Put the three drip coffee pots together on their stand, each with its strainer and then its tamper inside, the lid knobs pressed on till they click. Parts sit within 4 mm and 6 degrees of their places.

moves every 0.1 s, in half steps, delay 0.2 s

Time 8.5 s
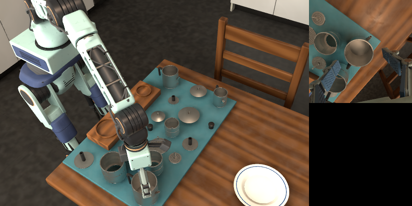C547 R473734393499600500525500403110e430624459

R506530506
R506542506
R503542503
R500534500
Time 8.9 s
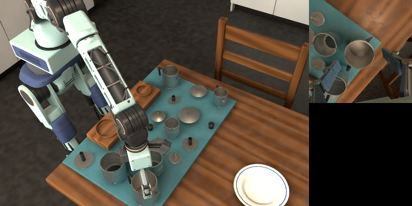C547 R474737394500600499525500403110e431625459

R499524499
R499512499
R500504500
hold
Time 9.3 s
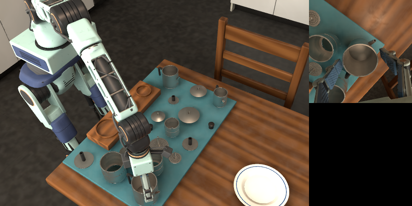C547 R474744394500600499525500403100e432630458

R500500500500500500474
hold
hold
hold
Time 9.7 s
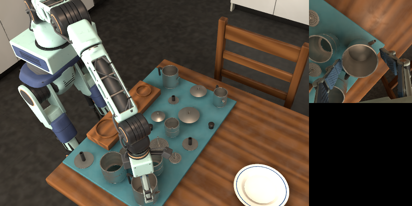C547 R474745394500600499525499403098e432630457

hold
hold
hold
R500500500
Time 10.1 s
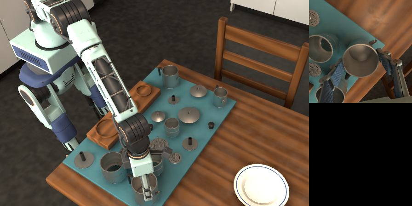C547 R474745394500600499525499403083e432630458

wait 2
R500476500500504500500
R499452501500512500500
R494428506500534500500
R486418511501556499500
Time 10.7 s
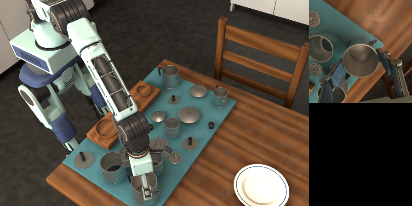C547 R474742394500600499523499403083e432629458

R479422524501570499500
R473436535500576500500
R468450551501580501500
R464462563504582501500
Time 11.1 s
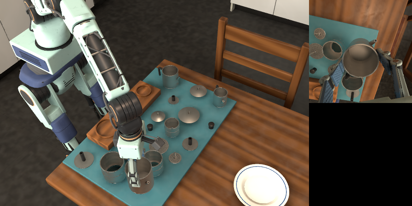C547 R470726398501600499478499402083e430616464

R462472567503584500500
R465482570501584501500
R465490570503584503500
R465496570503584500500
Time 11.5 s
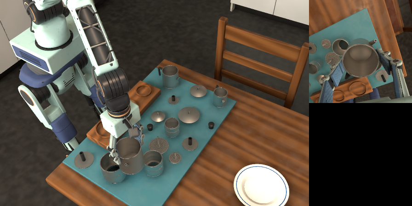C547 R462718411500600499425499434083e429601476

R467500569503584500500
R467502569503584500500e508474554
R467504569501584501500
R465508570501584501500
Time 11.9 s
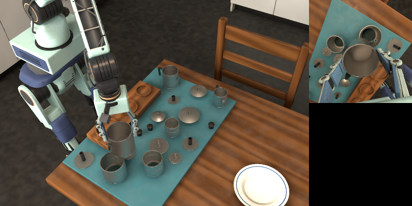C547 R454717427500600499400500493083e429592489

R462512570503584500500
R461516572503584500500
R458522574503584500500
R457528576501582501500
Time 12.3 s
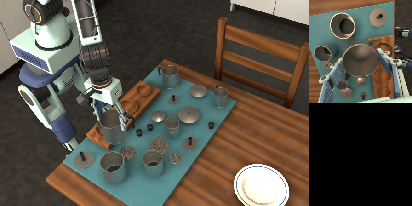C547 R446720442500600499416501555083e429587500

R454532567501572501500
R458532555503558500500
R469528534503538500500
R480522517501522501500
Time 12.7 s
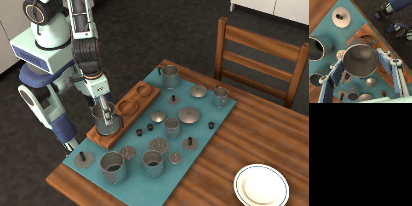C547 R436726458500600499460501592083e429584507

R490512507501510501500
hold
R500498500500500500500
hold
